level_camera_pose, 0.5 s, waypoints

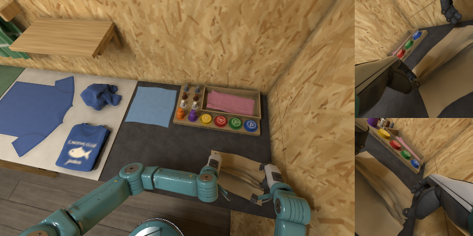R 310 725 102, 3 100 4, 29 -5 96, 48, tips 15 16 124, 21 78 125, 4 79 125. L 117 752 156, 2 100 7, -36 7 -93, 0, tips 15 -41 123, 17 -55 125, 5 -52 124. Base. Camera 781, -5 88 48, 100 6 0
R577681276503600504529495596048t500500500i500500500m500500500 L529688289502600507464507407000t500500500i500500500m500500500 B500500500

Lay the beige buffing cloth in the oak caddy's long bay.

R578681276503600504529495595048 L529689288502600507464507407000t502491495i503508496m500497499
